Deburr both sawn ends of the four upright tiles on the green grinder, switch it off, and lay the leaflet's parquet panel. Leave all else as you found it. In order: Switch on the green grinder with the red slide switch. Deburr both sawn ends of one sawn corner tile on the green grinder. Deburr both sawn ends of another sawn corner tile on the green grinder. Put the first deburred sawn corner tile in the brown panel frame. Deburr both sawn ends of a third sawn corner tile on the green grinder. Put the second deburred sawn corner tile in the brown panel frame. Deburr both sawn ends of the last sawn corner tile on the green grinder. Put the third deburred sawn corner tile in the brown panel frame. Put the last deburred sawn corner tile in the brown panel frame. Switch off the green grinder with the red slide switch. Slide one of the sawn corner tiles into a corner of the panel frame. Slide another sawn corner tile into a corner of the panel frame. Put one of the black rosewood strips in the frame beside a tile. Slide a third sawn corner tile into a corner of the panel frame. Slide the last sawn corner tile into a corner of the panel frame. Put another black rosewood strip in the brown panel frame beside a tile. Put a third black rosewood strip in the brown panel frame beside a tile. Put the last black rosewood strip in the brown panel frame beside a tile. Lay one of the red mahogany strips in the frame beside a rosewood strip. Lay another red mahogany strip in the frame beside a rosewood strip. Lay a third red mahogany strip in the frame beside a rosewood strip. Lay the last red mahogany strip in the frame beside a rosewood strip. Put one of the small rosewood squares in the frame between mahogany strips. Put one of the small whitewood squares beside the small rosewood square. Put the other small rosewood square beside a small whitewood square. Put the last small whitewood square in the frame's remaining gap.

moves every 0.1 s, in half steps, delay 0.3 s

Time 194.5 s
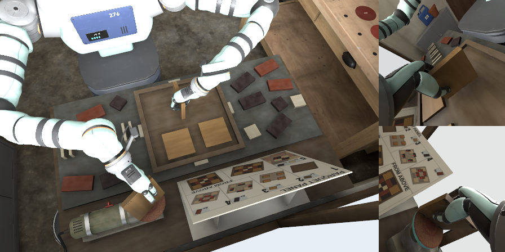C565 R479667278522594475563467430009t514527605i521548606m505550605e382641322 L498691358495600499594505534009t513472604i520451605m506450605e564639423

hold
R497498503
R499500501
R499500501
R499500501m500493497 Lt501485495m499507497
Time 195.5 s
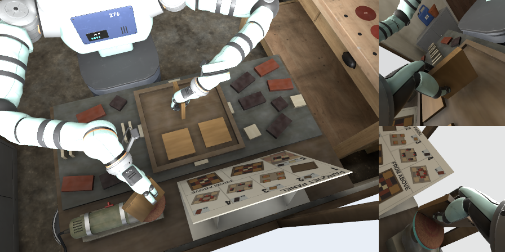C565 R479668278522594475563467430009t513527605i521547606m506551605e382642322 L498691358495600499594505534009t513472604i520451605m506450605e564639423

hold
R497486500
R497474500
R500472500
R500474500
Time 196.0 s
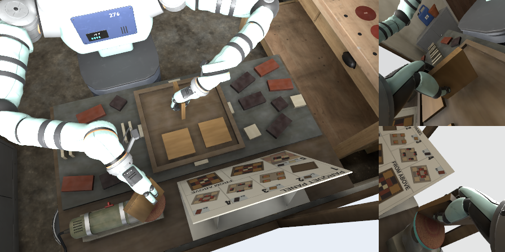C565 R479669278522594475563467430009t512527605i521547606m506551605e383641322 L498691358495600499594505534009t512472604i520451605m505450605e564639423

R499480501
hold
hold
hold
hold
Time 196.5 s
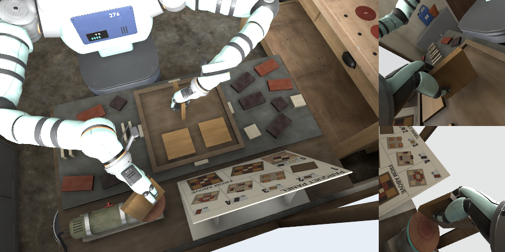C565 R480664277522594475563467430009t513527605i521547606m506550605e383639322 L498691358495600499594505534009t512472604i520451605m505450605e564639423

hold
hold
hold
hold
L496506501500502500500
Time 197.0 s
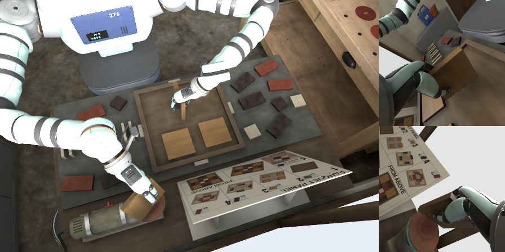C565 R480664277522594475563467430009t513527605i521547606m506550605e383639322 L498691358495600499594505534009t512472604i520451605m505450605e564639423

L496516501
L497522500499502499500
L497524500t502488496i499506498m500505498
L497518503500502500500t501496499i500502499m500502499
L497508503t500501500i500499500m500499500
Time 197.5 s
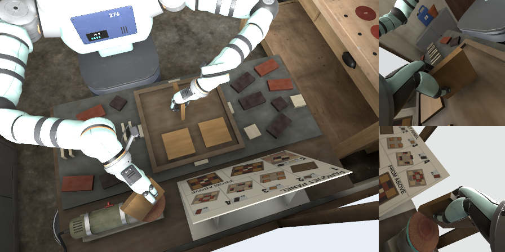C565 R480664277522594475563467430009t513527605i521547606m506550605e383639322 L498694358495600499594505533009t512472604i520451605m505450605e564641422

Lt500501500i500499500m500499500
Lt500502500i500498500m500498500
Lt500502500i500498500m500498500
L497494503t500505500i500494500m500494500
L495480510500502497500t500506500i500492500m500493500
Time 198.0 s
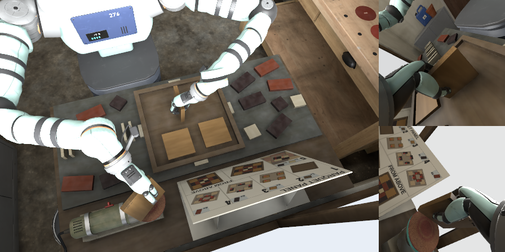C565 R480664277522594475563467430009t513527605i521547606m506550605e383639322 L498697358495600499595505532012t513474605i520450605m506449605e564643422

L495462518500502494500m500494500
L492450524500502494500
L490450525500504494500
L485466516503504492500
L479484503505502485500
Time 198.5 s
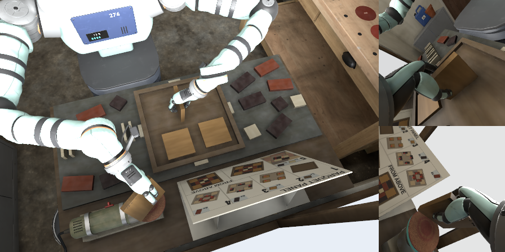C565 R480664277522594475563467430009t513527605i521547606m506550605e383639322 L497692360498600499595503531027t512480605i521441605m506441605e564638423

L464500492507500478500
L450508486509500474500
L446516484509500471500
L447522486509500471500
Rt503519493i498491496m498492497 L451528487509500471500i499500500
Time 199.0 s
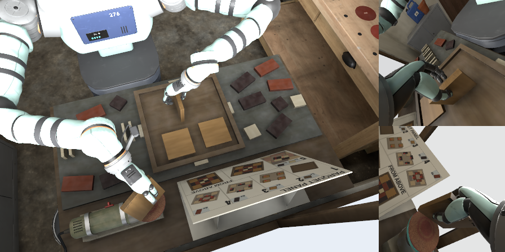C565 R480664277521594475563467430009t513527605i521547606m506550605e383639322 L491688362512599504595488529028t512481605i521441605m506441605e561636411

L457532490507500469500
L464538492507500469500
L469540495507500472500
L478536496506500476500
L485528498504500483500
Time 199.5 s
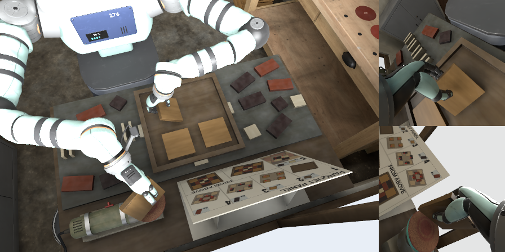C565 R480664277522594475563467430009t514527605i521548606m505550605e383639322 L480696358539591512587459527028t512481605i520440605m506440605e547637386

L486514499502500490500
R500494503 L483504499i501500500
R500490503 L482494498
R498484504 L482484498m500495501
R498468504 L485458498m500494501
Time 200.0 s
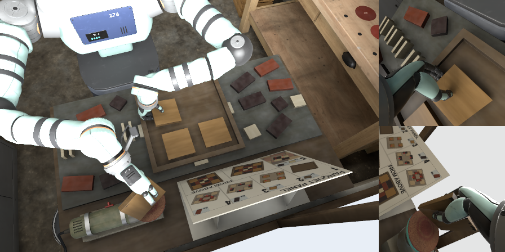C565 R480664277522594475563467430009t514527605i521548606m505550605e383639322 L475704356554582517579443524027t512481605i520440605m506443605e537638376

R500452506501498499500 L490434498t500502500i499498500m500493501
R502438511512494492500t501519493m500493497 L494424500t500505500i499495500m500494500
R505436514525488486500 L500426500m500496500
R509436516542482478500 L509424498500494503500i500497500
R512440516557476473500 L518420490501486507500
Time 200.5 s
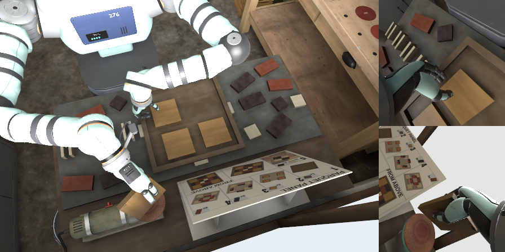C565 R480656278523595477564467430009t515527605i521548606m505550605e384634322 L472694355554582516579443525031t512482605i520439605m506438606e535628375

R513442518565478474500 L527418482501470516500
R516444521567480475500 L534420478499456525500m500501500
R517446522568484477500t500518494 L541424477498442534500
R519446524568490480500 L547426474498430540500
R518446527566496484500 L550426474496426541500
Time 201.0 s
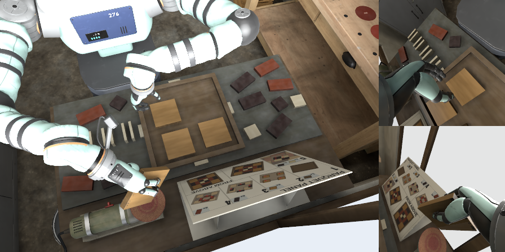C565 R484640283542586528571487431009t514527605i521548606m505550605e390630323 L476672352543587524578451538038t512486605i520435605m506435606e542616384

R515448529565502485500 L550428474496426541500
R513450529565506485500 L548430476498426542500
R511450528565512485500 L545430476496426544500
R511450530562518485500 L544430477495426542500
R510450532560522484500e468546488 L544432477496426541500
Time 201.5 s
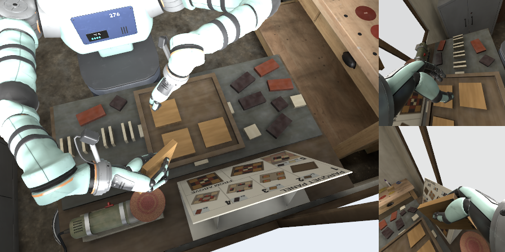C565 R489626290551550570575514435009t513527605i521548606m505550605e402627326 L486655346493594533555476580038t512486605i520435605m506436606e554614402

R508450530558528481500 L542432478498428542500
R508450530552532480500 L542432481496428544500
R507460529542528481500 L541432482495426542500
R504470523531522483500 L538432482496426541500
R501482513518512490500 L538432479496428541500
